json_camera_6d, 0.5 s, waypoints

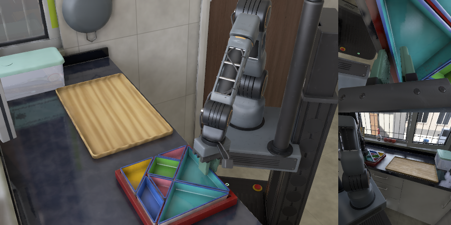R 117 165 1132, -8 85 53, -87 19 -45, 21. Base. Camera 827, 1 -82 -57
{"arm": {"position": [0.117, 0.165, 1.132], "rotation": [0.483, 0.497, -0.720, -0.871, 0.195, -0.450], "gripper": 0.021}, "base": [0.000, 0.000, 0.000]}

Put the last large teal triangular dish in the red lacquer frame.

{"arm": {"position": [0.132, 0.084, 1.109], "rotation": [0.483, 0.498, -0.720, -0.871, 0.195, -0.450], "gripper": 0.021}, "base": [0.000, 0.000, 0.000]}
